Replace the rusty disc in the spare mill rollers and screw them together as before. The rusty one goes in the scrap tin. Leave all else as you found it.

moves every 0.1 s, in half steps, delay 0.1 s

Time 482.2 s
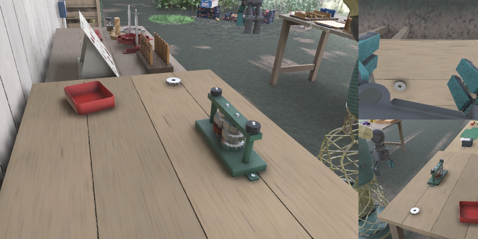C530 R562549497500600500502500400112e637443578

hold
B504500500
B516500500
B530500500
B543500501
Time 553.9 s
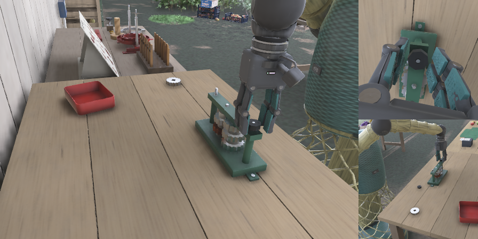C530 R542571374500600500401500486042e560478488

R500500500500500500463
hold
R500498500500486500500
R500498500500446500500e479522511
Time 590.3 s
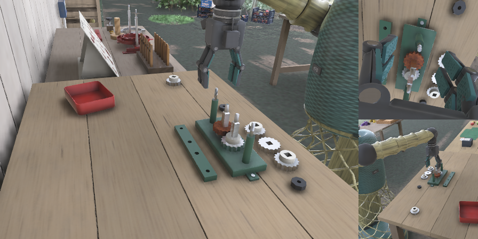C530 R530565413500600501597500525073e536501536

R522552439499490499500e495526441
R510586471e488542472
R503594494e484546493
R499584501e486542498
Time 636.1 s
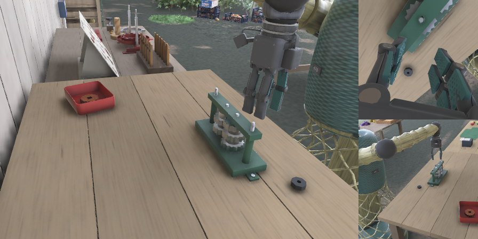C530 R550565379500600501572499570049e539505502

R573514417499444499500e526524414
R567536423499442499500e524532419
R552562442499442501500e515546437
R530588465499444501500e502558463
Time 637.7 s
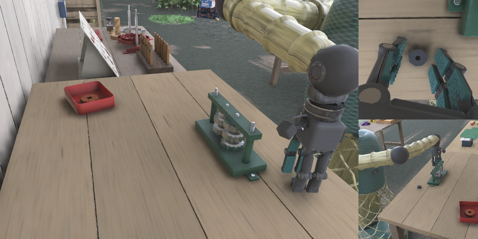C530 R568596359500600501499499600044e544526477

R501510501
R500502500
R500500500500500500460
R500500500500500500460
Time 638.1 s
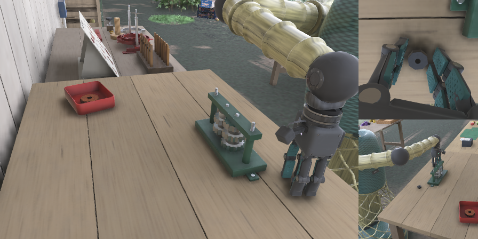C530 R568598359500600500499500600039e544528477

R500500500500500500469
hold
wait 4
R500472500500496500500
R500442500500488500500e503476503
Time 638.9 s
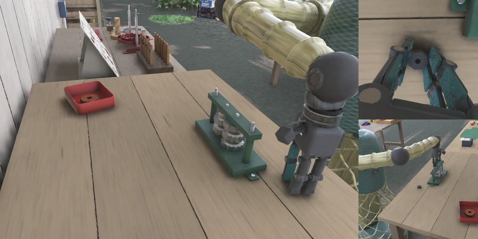C530 R568598359500600500499500600028e544528476

R501414501500468500500e504470504
R499402501500450500500e506466505
R490398505500442500500e505464510
R478402512501440499500e500468514
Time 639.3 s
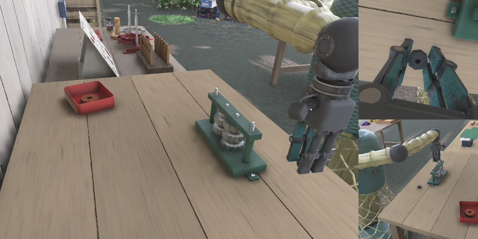C530 R568581359500600500477500597028e545521478

R453424527501440499500e491480527
R429450540500440500500e480494544
R414476551500440500500e472510556
R412492552500442500500e472516553
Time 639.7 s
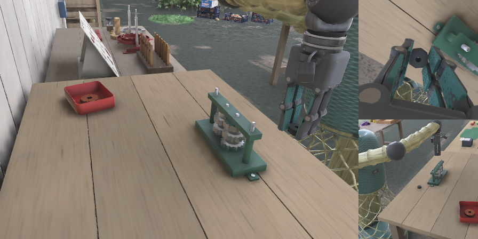C530 R558565364500600500437500577026e543517484

R430508542500452500500e477518542
R454514528501464501500e485516527
R476510513501480501500
hold
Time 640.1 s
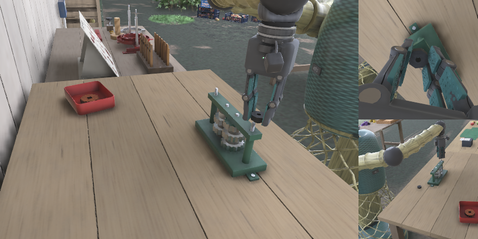C530 R543565373500600500413500550026e538521493

hold
hold
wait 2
R503502500
R503506500
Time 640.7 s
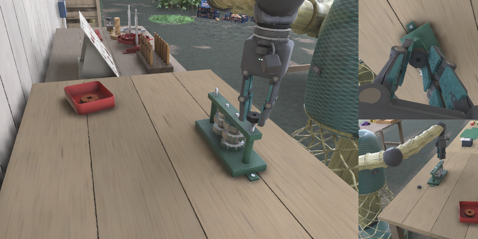C530 R542566374500600501412500548026e538521494

R501510499
R500508500
R500502500
hold
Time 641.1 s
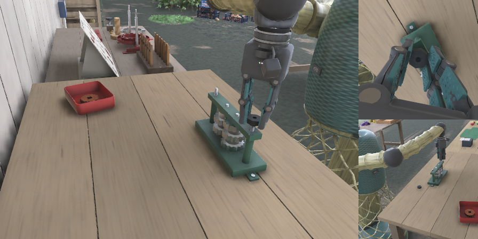C530 R543567374500600501412500548026e537522494

hold
R500508500
R500514500
R500514500
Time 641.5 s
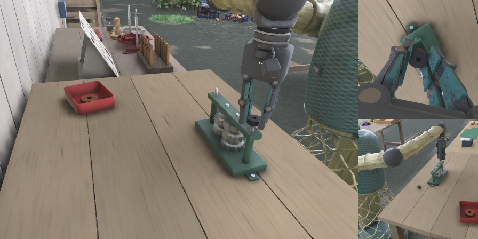C530 R543568374500600501412500548026e537522494

R500510500500508500500
R500504500499544501500e499500501
R500502500499582501500
R500502500500602500500e503484503
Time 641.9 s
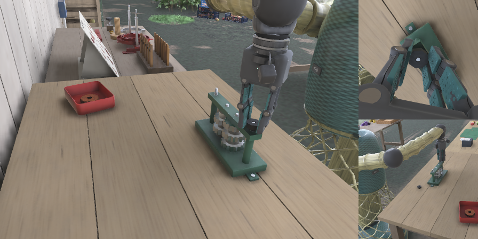C530 R543570374500600500419500559026e537522494

R500502500500606500500
R500502500500604500500e504480501
R500500500500604500500e504482501
R500500500500604500500e506480503
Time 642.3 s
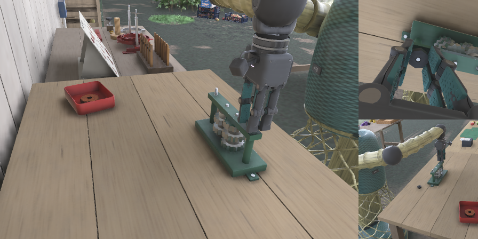C530 R543570374500600500483500599026e538518494

R500500500500606500500e507474501
R500500500500606500500e507472501
R500500500500604500500e508472500
R500500500500604500500e510470501
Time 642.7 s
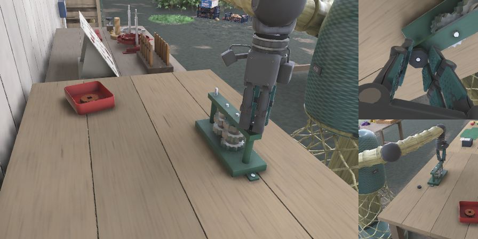C530 R543570374500600500558500581026e539513494

R500500500500604500500e511468500
R500500500500604500500e511470500
R500500500500606500500e513468498
R501500499500606500500e514468497
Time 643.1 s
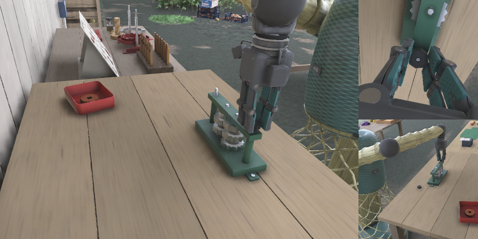C530 R543570374500600500596500527026e542506494

R501500499501604501500e515466495
R501500499500604500500
R501500499500604500500e520462494
R501500499501604501500e521464492
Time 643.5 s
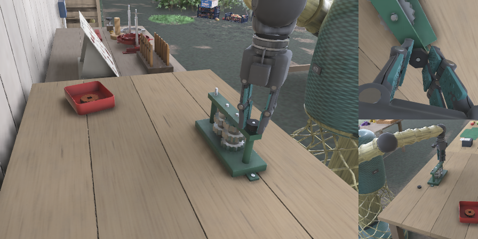C530 R543570374500600500582500442026e545498494

R501500499500606500500
R501500499500606500500e527458489
R501500499501604501500e527462489
R501500499500604500500
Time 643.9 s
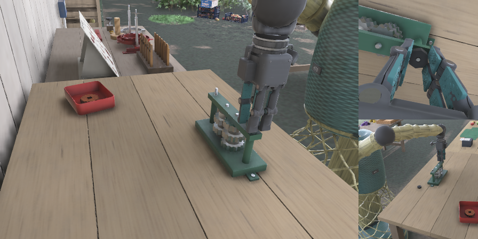C530 R542570374500600500516500401026e550490492

R501500499500598500500e531460488
R501500499500562500500
hold
hold
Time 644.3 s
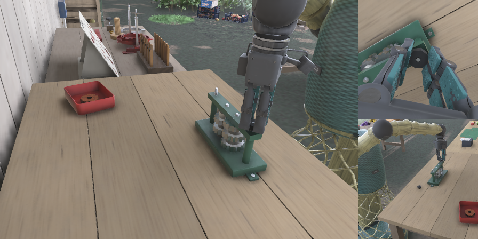C530 R542570374500600500453500412026e556482490

hold
R501500499500500500515
hold
hold
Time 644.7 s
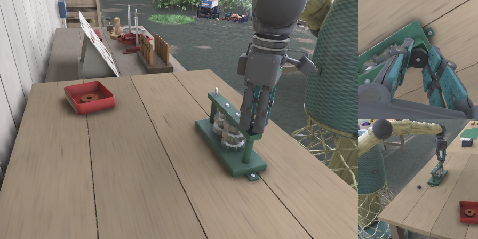C530 R542570374500600500452500412027e556482490

hold
R500500500500476500500
R500500500500434500500e478528509
R499500501500404500500e468542514
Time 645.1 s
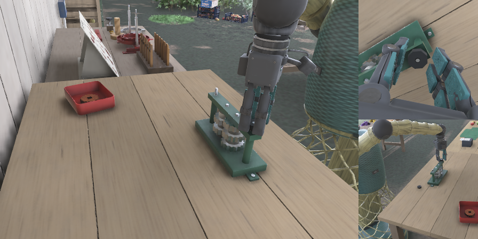C530 R543570374500600500458500409042e555483490

R499500501500396500500e468546511
R500498500500396500500e472544509
R500500500500396500500e475542506
R500500500500396500500e478540506
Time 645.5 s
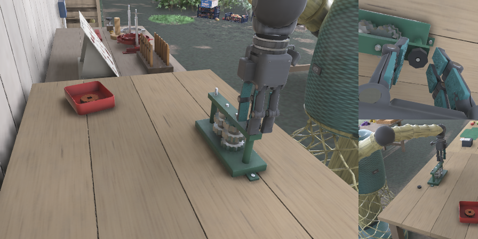C530 R543570374500600500521500402042e549492493

R500500500500396500500e479538505
R500500500501396501500e482538502
R500500500501396501500
R500500500500396500500e485534505
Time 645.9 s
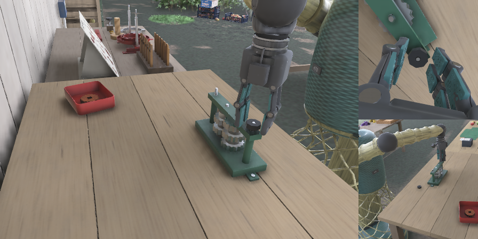C530 R543570374500600500589500454042e544501494

R500500500500394500500e485538505
R500502500500394500500
R500500500500396500500e489530500
R501498501500396500500e487534502
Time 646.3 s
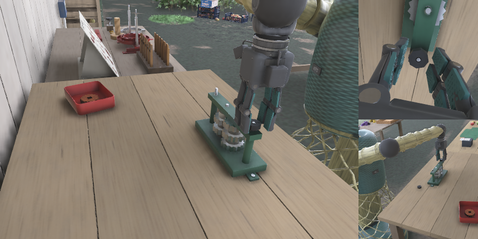C530 R542570374500600500595500531042e541508494

R500502500500396500500
R500502500500396500500e492528500
R500498500500396500500e490530499
R500500500500396500500e491530497
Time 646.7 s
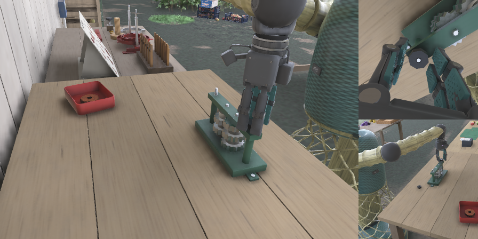C530 R543570374500600500546500589042e539514494

R500500500500396500500
R503500500500394500500e496522499
R500498500500394500500e494526500
R499502501500396500500e494524500
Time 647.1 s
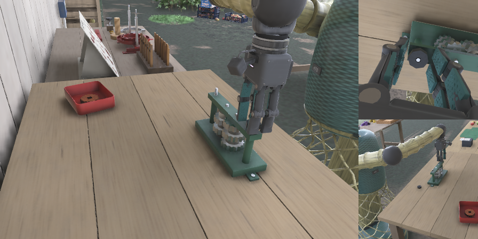C530 R543570374500600500470500595042e538519494

R500500500500396500500e496518499
R501500499500418500500
R500500500500460500500
hold
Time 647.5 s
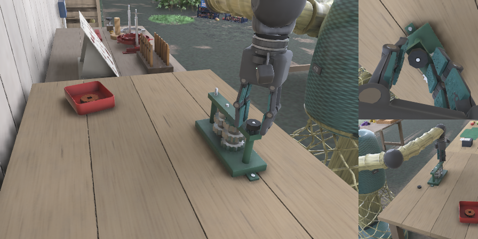C530 R543570374500600500414500551042e537523494

hold
hold
R501500499500502500460
R501500499500500500460
